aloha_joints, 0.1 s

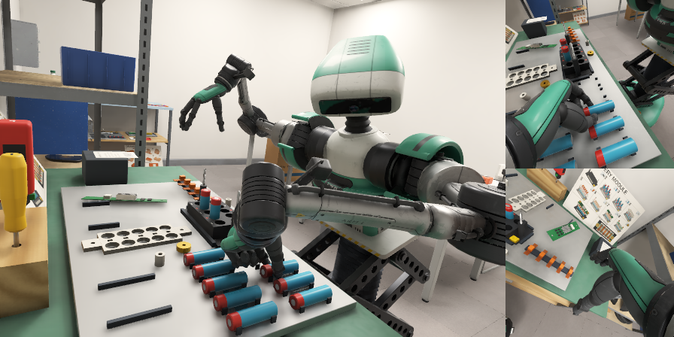R joints 130 89 -69 129 -86 95 -140, 421 -308 185, 0 0 -100, 100 0 0, 96, tips 15 -12 123, 21 106 124, 4 106 125, -13 107 122, -28 104 102. L joints 110 49 -89 74 134 -99 -49, 510 212 30, -50 4 -87, -1 100 5, 6, tips 15 -32 124, 16 -62 125, 6 -44 70, -10 -40 62, -21 -39 56. Torso joints 120. Base. Camera 821 587 313, -54 -81 -24, -84 52 13
[1.914, 0.852, -1.554, 1.289, 2.346, -1.724, -0.857, 0.06, 0.015, -0.032, 0.124, 0.016, -0.062, 0.125, 0.006, -0.044, 0.070, -0.010, -0.040, 0.062, -0.021, -0.039, 0.056, 2.265, 1.547, -1.203, 2.249, -1.498, 1.664, -2.435, 1.00, 0.015, -0.012, 0.123, 0.021, 0.106, 0.124, 0.004, 0.106, 0.125, -0.013, 0.107, 0.122, -0.028, 0.104, 0.102, 0.120, 0.000, 0.000, 0.000]

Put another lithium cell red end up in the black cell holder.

[1.944, 0.847, -1.533, 1.285, 2.350, -1.755, -0.825, 0.00, 0.016, -0.050, 0.118, 0.018, -0.045, 0.118, 0.006, -0.044, 0.067, -0.010, -0.040, 0.059, -0.021, -0.039, 0.054, 2.265, 1.548, -1.203, 2.249, -1.498, 1.663, -2.436, 1.00, 0.015, -0.012, 0.123, 0.021, 0.106, 0.124, 0.004, 0.106, 0.125, -0.013, 0.107, 0.122, -0.028, 0.104, 0.102, 0.120, 0.000, 0.000, 0.000]
